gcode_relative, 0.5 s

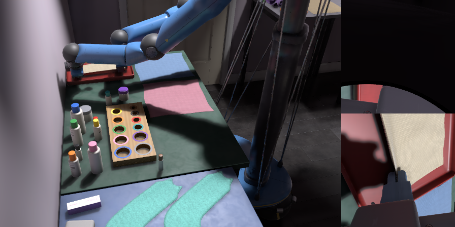R 569 148 828, 30 -40 -86, 51 -69 50, 2. L 718 263 828, 39 -52 -77, 45 -62 64, 2. Base. Camera -160 1284 1565, 31 -74 -60, -92 -39 1

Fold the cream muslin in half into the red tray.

T1 G91 G1 X-5.9 Y7.9 Z0.2 A0.0 B0.0 C0.0 S14.3
T2 G91 G1 X-5.8 Y7.5 Z0.2 A-0.1 B0.5 C0.1 S14.2
